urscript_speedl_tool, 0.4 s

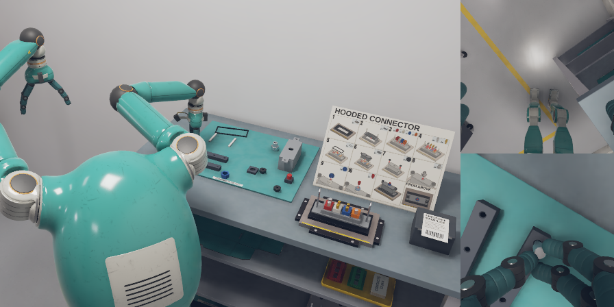R -103 978 1561, 0 100 0, -15 0 99, 0, tips 0 -8 144, 12 13 147, -12 1 144. L -613 758 1429, 0 100 0, 89 0 46, 126, tips 0 75 145, 12 -74 147, -12 -74 147. Base. Camera 1031, 2 55 84, 100 -4 0

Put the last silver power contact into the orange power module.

speedl(in_tool([0.000, 0.000, -0.042, 0.00, 0.00, 0.00]), a=5) # right
rq_move(255) # right
set_thumb([0.000, 0.000, 0.000]) # right
set_index([0.000, 0.000, 0.000]) # right
set_middle([0.000, 0.000, 0.000]) # right
speedl(in_tool([0.000, 0.000, 0.000, 0.00, 0.00, 0.00]), a=5) # left
rq_move(0) # left
set_thumb([0.000, 0.000, 0.000]) # left
set_index([0.000, 0.000, 0.000]) # left
set_middle([0.000, 0.000, 0.000]) # left
set_base([0.000, 0.000, 0.000])
